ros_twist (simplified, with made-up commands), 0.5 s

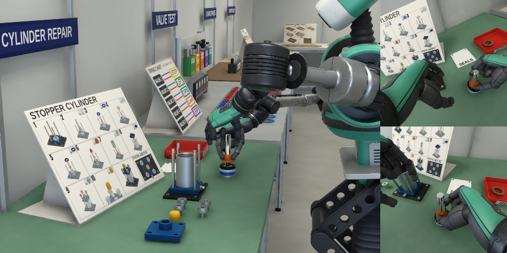R 400 -79 62, 1 61 -79, 100 -1 0, 9, tips 15 30 124, 16 64 125, 6 45 63, -11 43 56, -22 42 51. L 403 10 128, 0 -31 -95, -100 0 0, 41, tips 15 -9 124, 15 -85 125, 7 -44 74, -10 -40 66, -21 -39 60. Base. Camera 178 1563 525, 20 -96 -22, -98 -20 0

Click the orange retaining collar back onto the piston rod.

right_twist: {linear: {x: -0.001, y: -0.001, z: -0.025}, angular: {x: 0.00, y: 0.00, z: 0.00}}
right_gripper: {position: 0.000}
right_thumb: {thumb_x: 0.000, thumb_y: 0.000, thumb_z: 0.000}
right_index: {index_x: -0.001, index_y: -0.002, index_z: 0.000}
right_middle: {middle_x: 0.000, middle_y: 0.000, middle_z: 0.000}
right_ring: {ring_x: 0.000, ring_y: 0.000, ring_z: 0.000}
right_little: {little_x: 0.000, little_y: 0.000, little_z: 0.000}
left_twist: {linear: {x: 0.000, y: 0.000, z: 0.000}, angular: {x: 0.00, y: 0.00, z: 0.00}}
left_gripper: {position: 0.040}
left_thumb: {thumb_x: 0.000, thumb_y: 0.000, thumb_z: 0.000}
left_index: {index_x: 0.000, index_y: 0.000, index_z: 0.000}
left_middle: {middle_x: 0.000, middle_y: 0.000, middle_z: 0.000}
left_ring: {ring_x: 0.000, ring_y: 0.000, ring_z: 0.000}
left_little: {little_x: 0.000, little_y: 0.000, little_z: 0.000}
cmd_vel: {linear: {x: 0.000, y: 0.000}, angular: {z: 0.000}}
